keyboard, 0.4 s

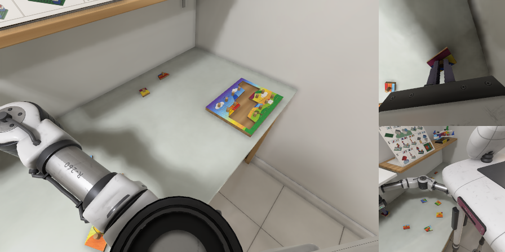R -669 455 156, 0 100 1, -49 -1 87, 11. Base. Camera 506, 0 77 63, 100 0 0

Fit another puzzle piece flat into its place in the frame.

> d71 r17 w29 e7 x11
